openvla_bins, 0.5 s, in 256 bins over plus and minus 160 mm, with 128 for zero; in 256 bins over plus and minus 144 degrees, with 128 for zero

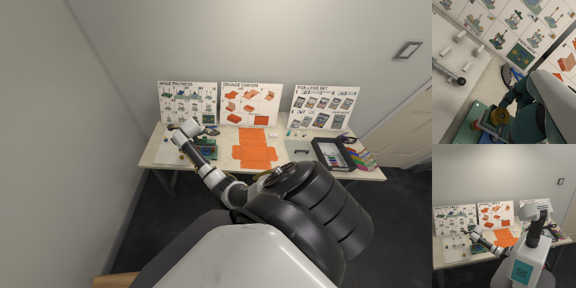R -117 -30 838, -1 63 78, 6 -77 63, 8, tips 7 31 123, 17 63 125, 7 45 62, -10 43 56, -22 42 51. Base. Head -41 51. Camera 763, 0 -63 -78

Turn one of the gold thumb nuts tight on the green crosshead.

128 128 128 128 128 128 69 115 86 145 123 166 143 128 128 131 128 127 130 128 127 130 128 128 128 128 128
